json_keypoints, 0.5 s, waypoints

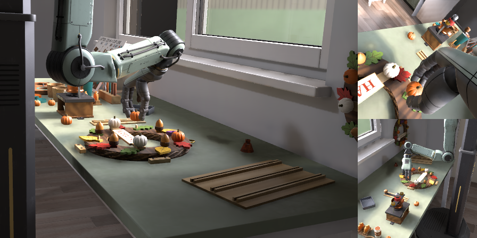R 310 195 77, 0 0 -100, -33 94 0, 31, tips 20 27 149, 31 77 150, 8 78 150, -14 52 67. Base. Camera -261 -1231 380, 45 87 -20, 89 -45 5
{"arm": {"points": [310.6, 194.9, 196.8, 318.9, 170.8, 76.8, 302.1, 218.9, 76.8], "thumb": [19.8, 27.5, 148.7], "index": [31.0, 77.1, 150.3], "middle": [7.6, 77.8, 150.3], "ring": [-13.5, 52.1, 67.3]}, "base": [0.0, 0.0, 0.000]}

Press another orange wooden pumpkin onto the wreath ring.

{"arm": {"points": [312.2, 191.5, 182.6, 318.5, 174.1, 62.6, 306.5, 208.4, 62.5], "thumb": [21.1, 46.3, 144.7], "index": [29.7, 69.1, 147.7], "middle": [7.6, 68.7, 146.5], "ring": [-13.5, 52.2, 67.4]}, "base": [0.2, 0.0, 0.000]}
